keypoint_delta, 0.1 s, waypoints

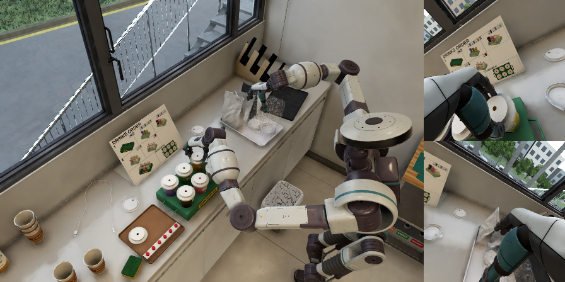R 276 1240 1543, 1 100 0, -57 0 82, 116, tips 21 -10 153, 30 126 155, 6 126 155. L -62 1417 1300, 0 100 0, 90 0 -43, 64, tips 20 -14 152, 30 -99 155, 5 -98 154. Base. Camera 1579, 1 71 71, 100 -1 0

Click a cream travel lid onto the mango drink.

R501499498497501504505501498t500500500i500500500m500500500 L499481501505499496497500501t500500501i500500500m500500500 B500500500
